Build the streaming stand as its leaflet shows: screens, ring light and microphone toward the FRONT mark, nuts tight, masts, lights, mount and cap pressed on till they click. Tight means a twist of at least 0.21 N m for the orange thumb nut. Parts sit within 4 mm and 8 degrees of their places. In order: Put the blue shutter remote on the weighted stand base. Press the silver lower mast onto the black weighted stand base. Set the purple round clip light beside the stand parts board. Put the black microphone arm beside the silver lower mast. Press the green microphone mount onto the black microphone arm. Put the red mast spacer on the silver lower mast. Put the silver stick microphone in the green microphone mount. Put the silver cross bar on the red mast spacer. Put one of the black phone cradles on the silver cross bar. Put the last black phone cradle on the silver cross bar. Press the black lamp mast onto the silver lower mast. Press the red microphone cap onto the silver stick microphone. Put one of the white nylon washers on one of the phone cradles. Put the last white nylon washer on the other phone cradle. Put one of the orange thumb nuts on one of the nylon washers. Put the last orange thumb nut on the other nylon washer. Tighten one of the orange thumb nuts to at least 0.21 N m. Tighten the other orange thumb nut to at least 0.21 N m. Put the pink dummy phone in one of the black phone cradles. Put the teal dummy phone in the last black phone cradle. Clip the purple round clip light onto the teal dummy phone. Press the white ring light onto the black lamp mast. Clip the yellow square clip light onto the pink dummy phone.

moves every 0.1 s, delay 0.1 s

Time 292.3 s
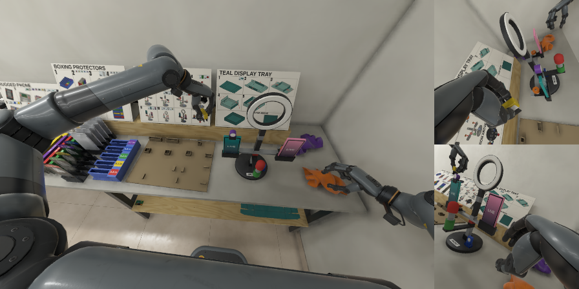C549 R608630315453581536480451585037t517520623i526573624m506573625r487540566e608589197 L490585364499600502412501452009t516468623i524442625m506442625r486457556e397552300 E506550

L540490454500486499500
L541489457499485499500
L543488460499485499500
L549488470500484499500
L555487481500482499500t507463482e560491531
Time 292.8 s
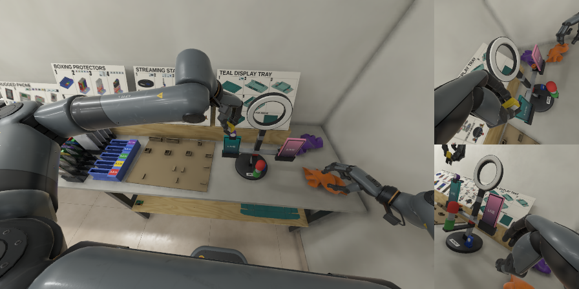C549 R608630315453581536480451585037t517520623i526573624m506573625r487540566e609589197 L513579339501600502429502429009t516468623i524442625m506442625r486457556e407552308 E506550

L558487495500482500500e568486527
L559488506501483500500e570485520
L558488511501483499500e570486510
L557487514501483499500e568484503
L557488515501483499500e569483495
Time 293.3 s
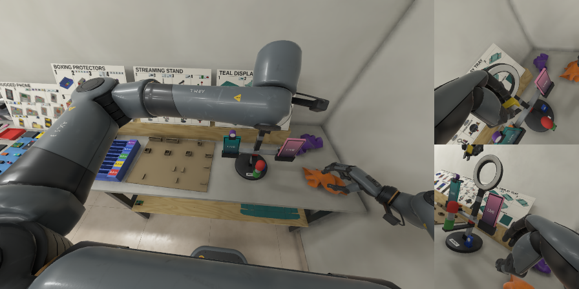C549 R608630315453581535480451585037t517520623i526573624m506573625r487540566e608589197 L544572337501600503457503410009t516468623i524442625m506442625r486457556e443545320 E506550

L557491515501483499500e569484487
L554504513501484499500e565491481
L547517511501487499500
L530529508501492499500
L513535505500496498500
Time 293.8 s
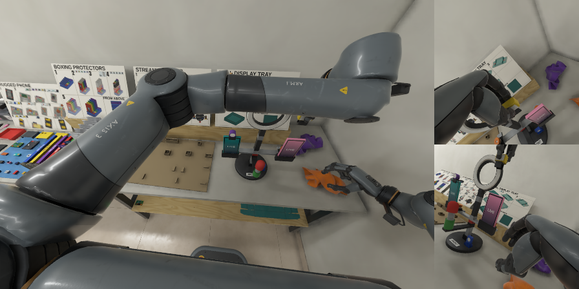C549 R608630315453581536480451585037t517520623i526573624m506573625r487540566e608589197 L574573343499600504486504401009t516468623i524442625m506442625r486457556e479539312 E506550

L502534504500498498500
L499528502
L499520500
L500514500
hold
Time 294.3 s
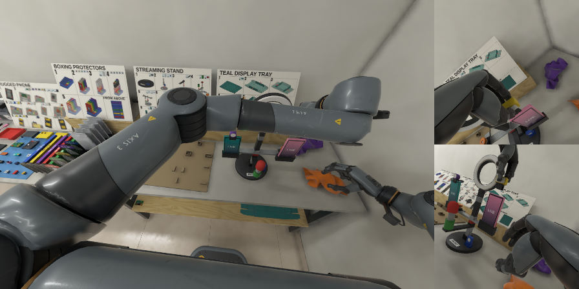C549 R608630315453581535480451585037t517520623i526573624m506573625r487540566e609589196 L579589344501600505490505401009t516468623i524442625m506442625r486457556e484547310 E506550

L500502500
hold
hold
hold
hold
